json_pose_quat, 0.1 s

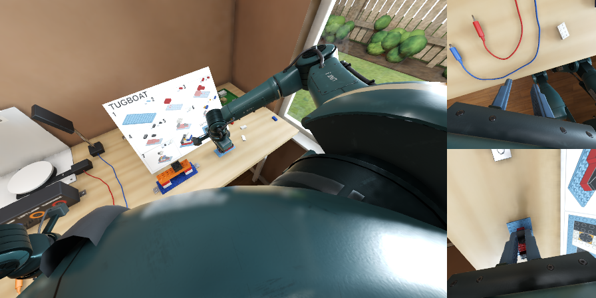R 414 -278 809, 12 -16 -98, 99 0 12, 15. L 298 218 869, -1 -1 -100, -52 -85 1, 38. Base. Head -37 54. Camera 88 -45 1348, 47 -36 -80, -61 -79 0
{"right": {"position": [0.414, -0.278, 0.809], "rotation": [0.098, 0.705, 0.702, -0.013], "gripper": 0.015}, "left": {"position": [0.298, 0.218, 0.869], "rotation": [0.007, 0.963, -0.270, -0.003], "gripper": 0.038}, "base": [0.000, 0.000, 0.000], "head": [-0.653, 0.934]}

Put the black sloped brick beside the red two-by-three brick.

{"right": {"position": [0.415, -0.280, 0.809], "rotation": [0.093, 0.706, 0.702, -0.005], "gripper": 0.000}}
